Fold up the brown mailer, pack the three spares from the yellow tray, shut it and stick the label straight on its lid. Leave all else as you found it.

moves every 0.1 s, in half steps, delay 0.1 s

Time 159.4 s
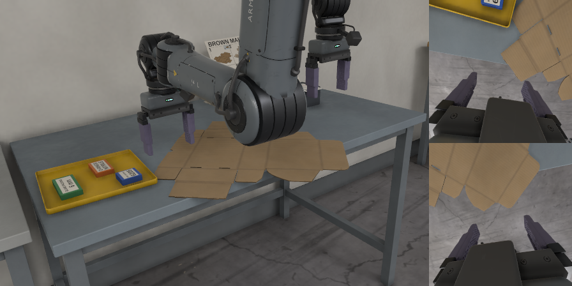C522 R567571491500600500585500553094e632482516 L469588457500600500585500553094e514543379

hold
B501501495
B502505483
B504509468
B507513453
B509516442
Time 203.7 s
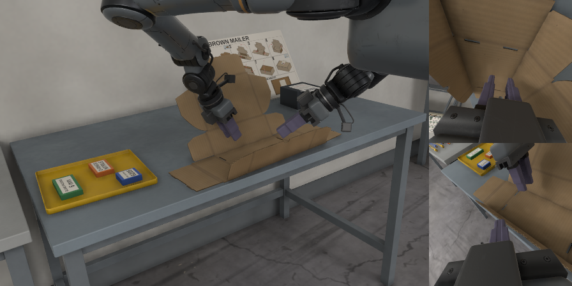C522 R537596490422562510513500599000e654540533 L507605516538588527440501580026e462505434

R535484508500500498535 L481486473477442493500
R540486513503498497500 L486490480473434492500
R541490518505496495500 L486490482473432492500
R539496519508492492500 L484492480473432492500
R538500523511488488500e529458507 L484492478473432492500
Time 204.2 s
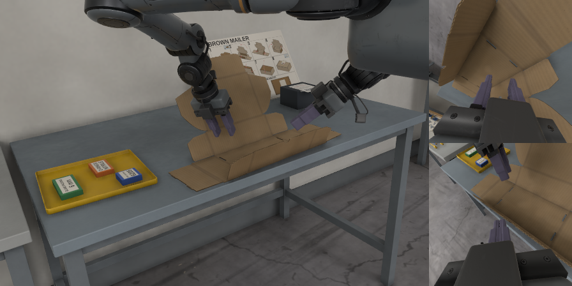C522 R547592493423563510511498599008e665534533 L501600508530592526409519536036e458504426

R537504529513486487500e525456508 L484490480473432492500e497494497
R536508533514484485500 L486490480473432492500
R536512533514484483500 L486492478473432492500
R536512533516484483500 L489494475476432490500
R536512533516484483500 L499496469484432488500
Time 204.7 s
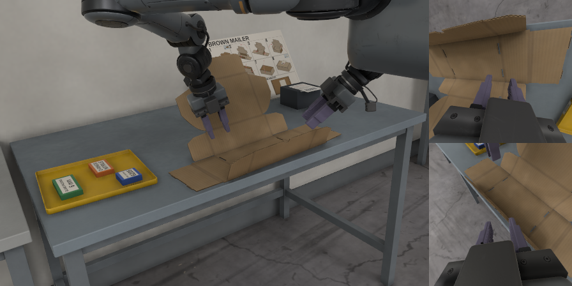C522 R558593501431571509497485599035e672524534 L497598501522596519410528467036e457504424

R536512533514484483500 L508500465491430486500
R536510531514482483500 L517504461497428485500e482514443
R538510533516482483500 L522504458502428484500
R536512533516484483500 L522506456504428484500
R536512533516484483500 L522506456505428485500
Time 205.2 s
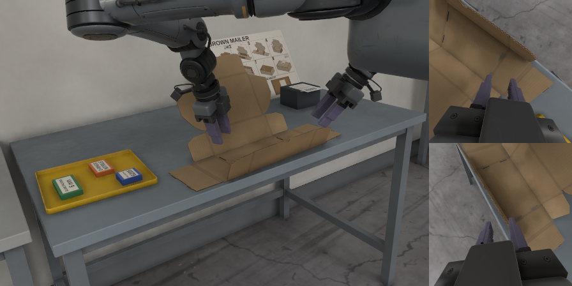C522 R568596510441580510477472593035e677517533 L500598492520594527456534417036e453509410

R535510535516484483500e508482500 L522506458505428485500
R535510535516484485500e509480498 L520506457505430485500
R534508532514484485500 L520506457505430485500
R531508527514486485500 L520506455504430484500
R525506524511490488500 L515506460503438486500
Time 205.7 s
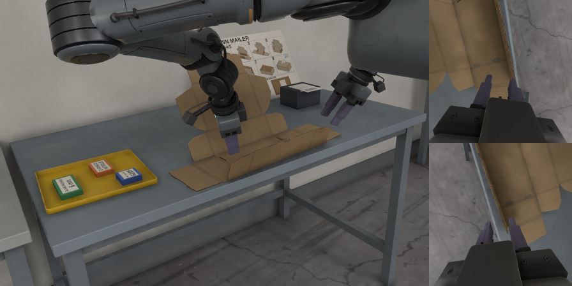C522 R577599520452587514458464583035e679513533 L506599479509590543523540411036e452515396

R518506519508492492500 L511504468503450488500
R510504510 L508502481501472494500e500502502
R503500503502498498500 L503502495500490498500
L500500502
R498500500
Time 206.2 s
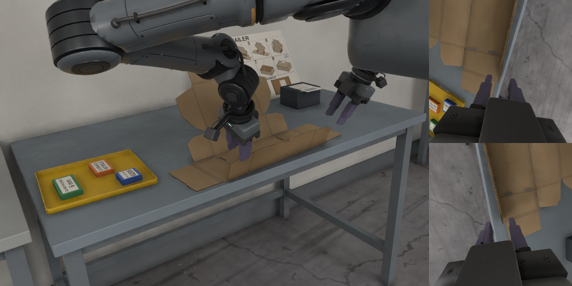C522 R582600524457589517450461578035e681512532 L509600472499588547557539428036e452517394

hold
hold
hold
R498500502
hold
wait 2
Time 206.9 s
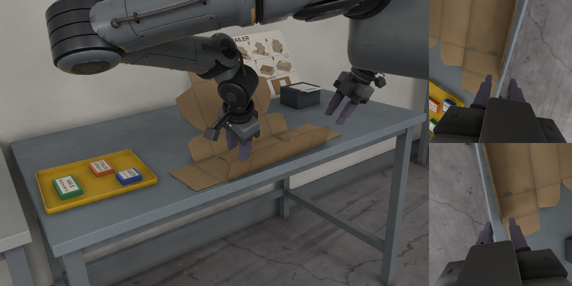C522 R581600524457589517450461577035e680512532 L509600473499589547557539428036e452517394

R488518506498498498500 L500520510498502500500
R479536512498496498500 L497538522496504499500
R475540511498496498500 L496540526
R480538508498498500497 L499538520500500502497
R484538507500500500500 L500538516
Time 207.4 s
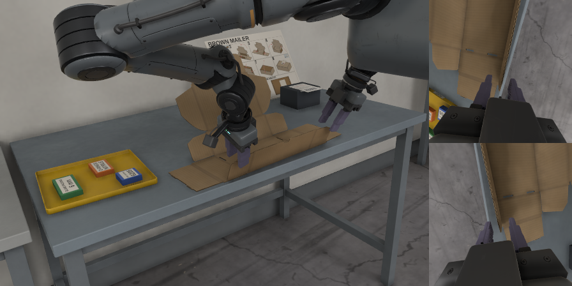C522 R577608526458589515448463577035e675515535 L508608477500589545556537426036e453520397

R487534505 L500534516500500500500
R489520504500500500497 L500520510
L500506502500500500497
R500500500500500500497
L502500500500500500497
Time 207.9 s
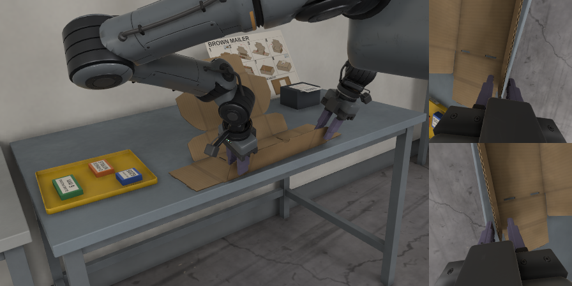C522 R574613527458590515448463577026e670519536 L508614480500589545556537426030e454524400

R500498500500500500497
L500500500500500500497
R500500500500500500497
L500500500500500500497
R500500498500500500497
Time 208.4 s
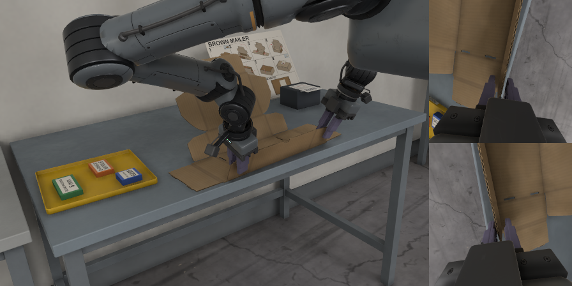C522 R574613527458590515448463577020e670519536 L508614480500589545556537426021e454524401

L500500500500500500497
R500500500500500500497
L500500500500500500497
R500500500500500500497
L500498500500500500497
